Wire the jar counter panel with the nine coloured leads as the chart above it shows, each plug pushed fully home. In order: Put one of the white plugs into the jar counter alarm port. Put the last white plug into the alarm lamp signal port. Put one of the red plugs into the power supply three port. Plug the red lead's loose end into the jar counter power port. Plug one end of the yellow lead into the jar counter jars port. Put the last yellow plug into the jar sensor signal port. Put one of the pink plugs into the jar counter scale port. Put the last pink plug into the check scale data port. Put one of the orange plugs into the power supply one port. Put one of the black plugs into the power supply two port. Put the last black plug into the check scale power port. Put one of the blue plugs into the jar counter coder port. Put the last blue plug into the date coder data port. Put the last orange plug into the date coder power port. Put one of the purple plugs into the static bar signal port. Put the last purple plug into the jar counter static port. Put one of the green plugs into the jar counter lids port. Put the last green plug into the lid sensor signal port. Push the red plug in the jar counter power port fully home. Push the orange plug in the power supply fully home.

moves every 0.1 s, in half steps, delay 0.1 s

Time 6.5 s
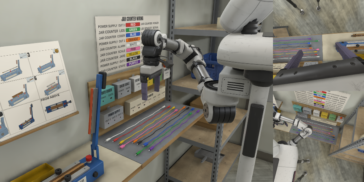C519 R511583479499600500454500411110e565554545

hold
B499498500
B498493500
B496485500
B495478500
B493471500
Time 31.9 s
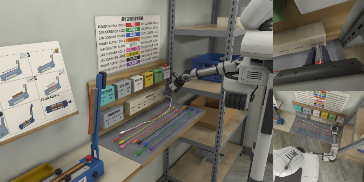C519 R546641650443571542560500580021e653572578

R493460415502488502500
R468480401502484502500e523500486
R448496397500480502500e510520501
R442506401500478502500
R438512403500476502500
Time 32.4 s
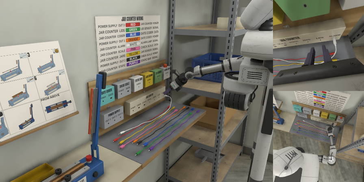C519 R542634630438570537551500586032e658570574

R436514402502476502500
R434516404502478504500
R434518404500478504500
R433516406500478502500e458520527
R436516404500478502500e454520526
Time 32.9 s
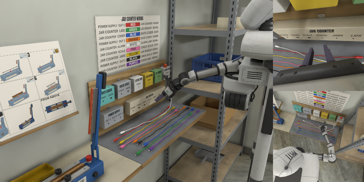C519 R523638603430568523531500595034e650575580

R436514404500478504500e452526526
R437514405500478504500e448532526
R437514405500478502500e442534527
R437516405502480502500e438538527
R436518404500480504500e432540525
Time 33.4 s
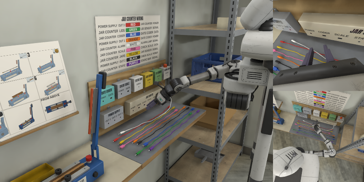C519 R508641582426566511514500599034e639581586

R435522406500480504500e424542520
R433528412500480502500e418540517
R432536418500480502500e417544513
R434540428500480502500
R440544443500482504500
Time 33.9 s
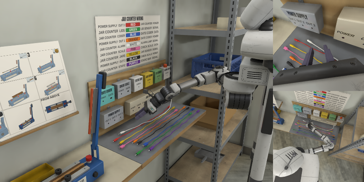C519 R489649557423564496495500600034e615594591

R453538462500486502500
R470532477500490502500
R485516491e480506498
R496506498
hold
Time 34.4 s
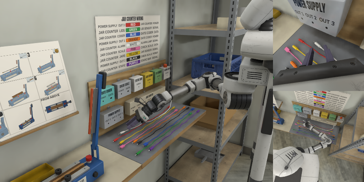C519 R480657550423563489486500599034e607599591

hold
R482508497501498492500
R466516493501496486500
R457522490503496486500
R462526493503498488500
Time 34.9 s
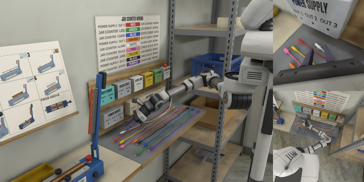C519 R476659549427567488484500599034e597595590

R474528494
R486524497500500496500
R496516500
hold
hold
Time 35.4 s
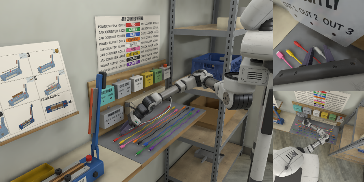C519 R471664548431571488483500599034e591596589

R500498500500500500466
hold
hold
hold
hold
hold
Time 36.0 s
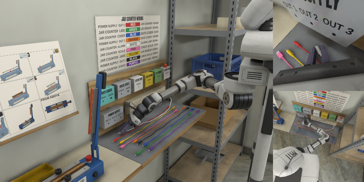C519 R471664548430571488483500599012e591596589

hold
hold
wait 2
R510484503500502500500
R519464508500506500500e520472504
R533440517500512500500
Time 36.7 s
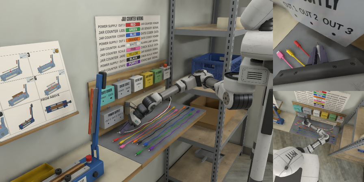C519 R472663548430571488484500599011e592595589

R544428528500514498500
R555424543500514498500
R562428557500514498500
R567436566500516498500e585440495
R568444572500516498500e585440489
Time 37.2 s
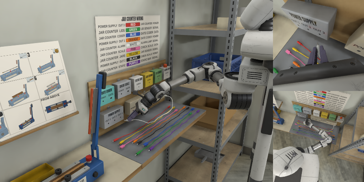C519 R486644558430572498497500600011e611580590

R568450576500516498500
R570456578500516498500
R572460580500516500500
R572462582500516500500
R571464584500518498500
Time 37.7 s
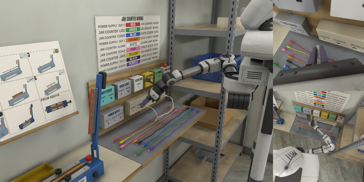C519 R504632578431572508511500599011e634570585

R572466582500518498500e573474468
R571468584500518498500e569480467
R571468584500516500500e567490467
R571470584500516500500
R571470584500518500500
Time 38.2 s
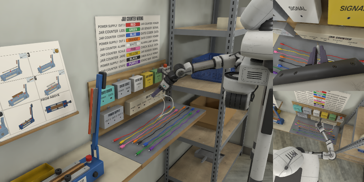C519 R523623599434573518526500597011e652566577

R571468584500518498500
R571470586500518498500
R571470586500516500500
R571472586500518500500
R569470588500518500500
